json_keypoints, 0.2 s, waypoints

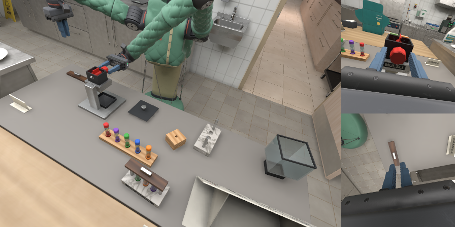R 618 -404 301, 0 0 -100, 97 -25 0, 12. L 683 -180 191, 97 -25 1, -25 -97 0, 51. Base. Camera 1384 248 687, -71 -7 -70, -21 97 12
{"right": {"points": [618.2, -403.8, 421.0, 602.5, -399.8, 301.1, 633.2, -407.8, 301.0]}, "left": {"points": [567.0, -150.4, 189.1, 674.5, -214.4, 190.7, 692.0, -145.8, 190.7]}, "base": [0.0, 0.0, 0.000]}

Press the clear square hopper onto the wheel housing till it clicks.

{"right": {"points": [618.0, -403.7, 421.2, 602.3, -399.7, 301.2, 633.0, -407.7, 301.2]}, "left": {"points": [539.5, -143.9, 188.2, 647.0, -207.9, 189.7, 664.6, -139.3, 189.8]}, "base": [0.0, -0.1, 0.000]}
